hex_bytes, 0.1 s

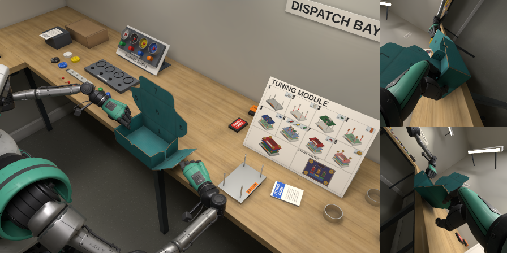R -12 950 783, -14 65 74, -52 -69 50, 28, tips 15 17 124, 15 77 126, 7 43 74, -10 40 66, -21 39 59. L -270 961 1034, 42 90 9, -71 26 65, 0, tips 14 -37 122, 16 -56 123, 7 -46 63, -10 -43 56, -22 -42 51. Base. Camera 1886, 0 68 73, 100 0 0

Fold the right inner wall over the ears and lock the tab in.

81389A82D7C8817813B50800800800800800800800800800800800800800800800800800800800800800FFF800800800800800800800800800800800800800800800800800800
